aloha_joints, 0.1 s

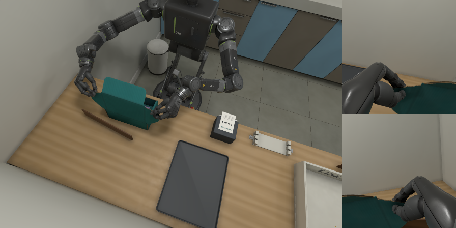R joints 69 44 -46 74 81 -35 39, 710 -230 1052, 35 76 -54, 93 -24 27, 0, tips 15 36 124, 24 50 126, 6 51 125, -10 40 59, -21 40 53. L joints 67 31 -49 93 27 -49 92, 684 80 1052, 48 -69 -54, -88 -40 -26, 0, tips 15 -37 124, 24 -51 126, 6 -52 125, -9 -41 57, -21 -41 52. Torso joints 247. Base. Camera 1041 267 1772, -47 -14 -87, -39 92 7
[1.165, 0.536, -0.861, 1.620, 0.465, -0.856, 1.612, 0.00, 0.015, -0.037, 0.124, 0.024, -0.051, 0.126, 0.006, -0.052, 0.125, -0.009, -0.041, 0.057, -0.021, -0.041, 0.052, 1.212, 0.766, -0.808, 1.292, 1.420, -0.609, 0.685, 0.00, 0.015, 0.036, 0.124, 0.024, 0.050, 0.126, 0.006, 0.051, 0.125, -0.010, 0.040, 0.059, -0.021, 0.040, 0.053, 0.247, 0.000, 0.000, 0.000]

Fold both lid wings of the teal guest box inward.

[1.157, 0.514, -0.849, 1.651, 0.400, -0.952, 1.677, 0.00, 0.016, -0.049, 0.120, 0.022, -0.044, 0.123, 0.005, -0.047, 0.122, -0.010, -0.042, 0.056, -0.021, -0.042, 0.050, 1.216, 0.799, -0.843, 1.383, 1.218, -0.622, 0.955, 0.00, 0.016, 0.049, 0.120, 0.022, 0.044, 0.123, 0.006, 0.046, 0.122, -0.010, 0.041, 0.057, -0.021, 0.040, 0.053, 0.248, 0.000, 0.000, 0.000]
